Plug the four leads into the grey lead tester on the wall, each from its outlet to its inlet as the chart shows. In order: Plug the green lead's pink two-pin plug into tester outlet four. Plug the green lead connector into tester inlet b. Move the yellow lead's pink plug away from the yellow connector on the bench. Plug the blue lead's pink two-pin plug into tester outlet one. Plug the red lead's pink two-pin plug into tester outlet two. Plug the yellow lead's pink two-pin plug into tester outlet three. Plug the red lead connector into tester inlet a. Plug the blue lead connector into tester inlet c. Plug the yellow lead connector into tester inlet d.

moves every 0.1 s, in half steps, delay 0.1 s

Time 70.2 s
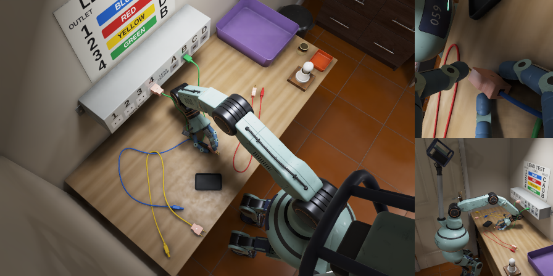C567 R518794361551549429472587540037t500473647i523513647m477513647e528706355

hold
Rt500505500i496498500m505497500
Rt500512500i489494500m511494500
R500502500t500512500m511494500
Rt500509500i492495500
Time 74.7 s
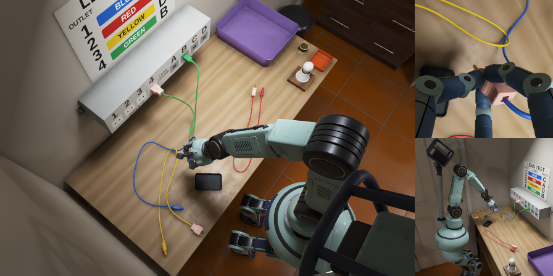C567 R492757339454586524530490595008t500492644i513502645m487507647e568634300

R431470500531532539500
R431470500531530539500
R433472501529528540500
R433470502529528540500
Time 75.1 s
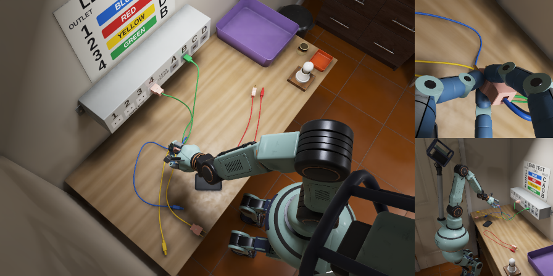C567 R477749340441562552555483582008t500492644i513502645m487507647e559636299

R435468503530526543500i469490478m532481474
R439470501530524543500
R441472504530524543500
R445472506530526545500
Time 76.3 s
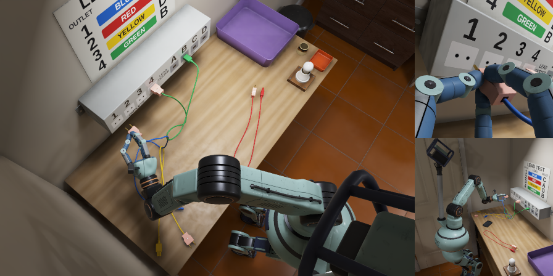C567 R445735349461478590590512542007t500492644i513502645m487507647e514674295

R484500512t500516490i470492480m530482476
Rt500511494i476496487m524485483
hold
hold
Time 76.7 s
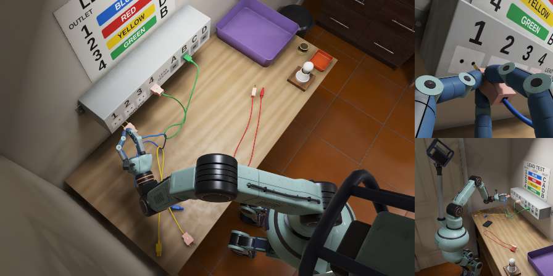C567 R443735350461478589590511542008t500491644i512503645m486505647e513675295

Rt500512493
hold
R498500500498500498500i478493487m527489483
R494498499493498491500i479491487m528492483
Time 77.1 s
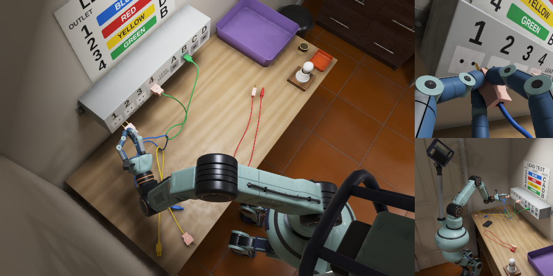C567 R442735350461479590590510542007t500493643i510507645m484500646e513675295

R490496497488496486500t500510494i480488486m529495483
R490494497486496484500
R492494499488496484500i481487486m530497483
R494496499490498488500
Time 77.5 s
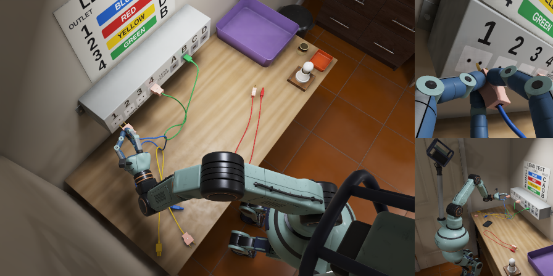C567 R440735350457491590590505544007t500493643i511506645m485501646e517669295

R496498499493498493500i481486486m531498483
hold
hold
Rt499508495i476494486m526490483
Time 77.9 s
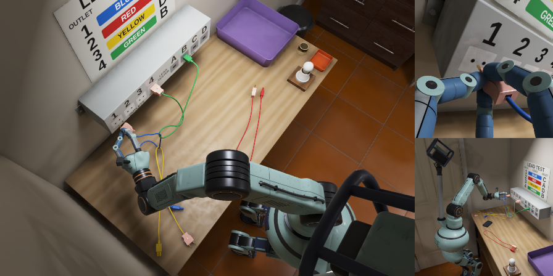C567 R440735350456495590590503544005t500497641i512494643m493513646e519667295

Rt500504498i478504491m520481484
R498500500t500505497i480511494m514477485
R495502503502500500500i479512494m514476485
R493502505i478513493m515475483
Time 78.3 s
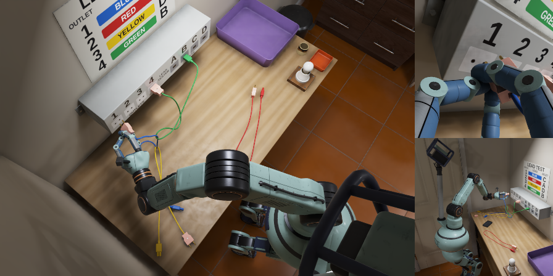C567 R439735350456494590590503544002t500500640i509489640m497512644e518667295

R491502507i477514493m515474483
R491500507502498502500i477516493m515474482
R491500505t500504498i481502491m515486487
R491500505500500500500m515485487
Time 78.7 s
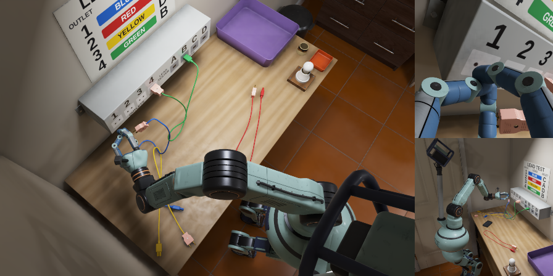C567 R438735351455493589589503545000t500501639i508491640m498508643e517669296

R493500505t500489507i499513505m496496502
Rt500488508i503512506m492497503
hold
R500500500m497498500
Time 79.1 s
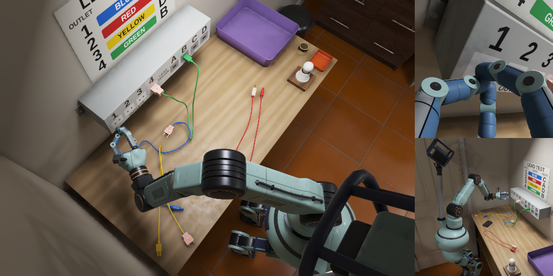C567 R437735352455493589589503545004t500494644i513498646m492507647e517669296

Rm499499500
Ri498504500
Rt500499500
hold
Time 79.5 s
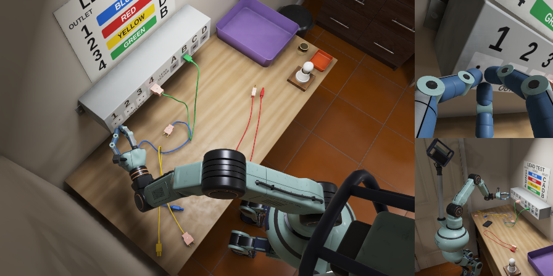C567 R437735352455493589589503545005t500489647i510505646m491506647e517669296

hold
R514502490t500498500i502501500m498501500
R527504480t500486500i513507500m487507500
R536508473498498498500t500482500i516509500m484509500
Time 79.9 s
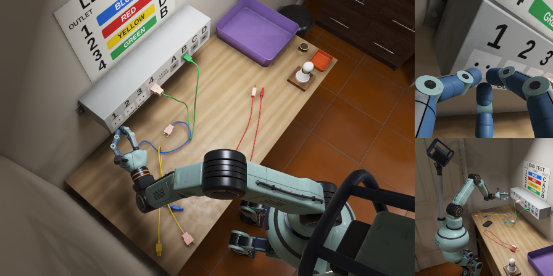C567 R440735350455493589589503545012t500486647i512507646m488507647e518668295

R538512477497496492500
R540528492491492480500
R541546510484486467500
R545564525481482461500
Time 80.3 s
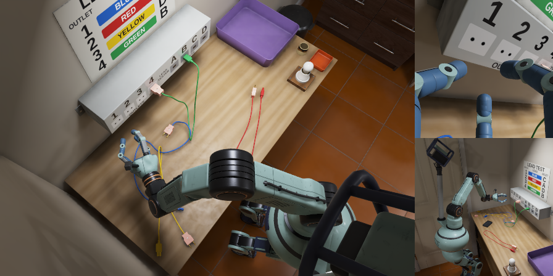C567 R449744348448509585585491553042t500471647i525514646m475515647e523662295

R548574531480482457500
R551580536480482457500
R553584538478480456500
R555586542478480456500
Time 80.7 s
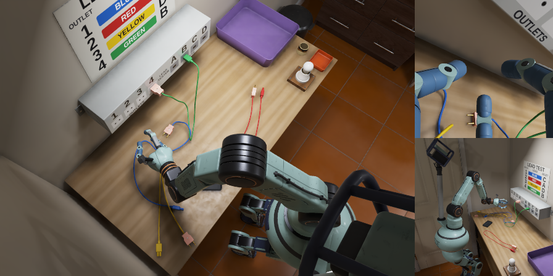C567 R459760355444535575572476565043t500471647i526515646m475515647e528658303

R553580542480482459500
R555578542481484461500
R555574542481484461500
R547560539484486467500
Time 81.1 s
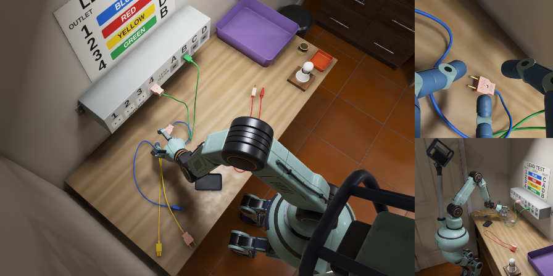C567 R470778364450561562554467577043t500471647i526515646m475515647e530658314

R538546534487488476500
R527534524490492482500
R520522517494494487500
R509510507
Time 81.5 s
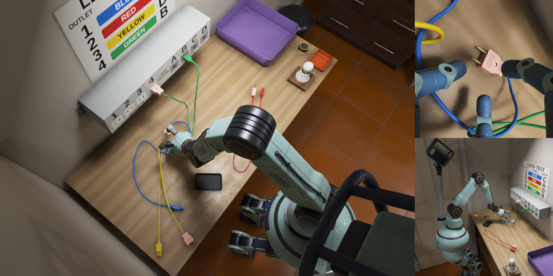C567 R477787370456572553543465583043t500471647i526515646m475515647e532660320

hold
hold
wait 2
R494508501m501499500
R486518502t500507498i492495497m509495497
